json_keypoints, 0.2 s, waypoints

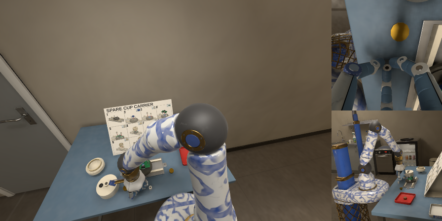R 273 243 18, 0 0 -100, 90 -45 0, 10, tips 0 -12 146, 12 7 146, -12 7 146. Base. Camera 26 139 679, 79 -11 -60, -14 -99 0
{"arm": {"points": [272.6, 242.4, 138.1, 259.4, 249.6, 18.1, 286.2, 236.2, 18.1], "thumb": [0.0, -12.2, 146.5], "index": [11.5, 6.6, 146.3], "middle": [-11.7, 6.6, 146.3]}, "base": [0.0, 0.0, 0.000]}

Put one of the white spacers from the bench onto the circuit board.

{"arm": {"points": [276.6, 242.1, 164.6, 267.9, 247.1, 44.6, 285.8, 238.1, 44.6], "thumb": [0.0, -5.7, 143.5], "index": [3.7, 2.6, 142.5], "middle": [-4.6, 2.4, 142.3]}, "base": [0.1, -0.2, 0.000]}
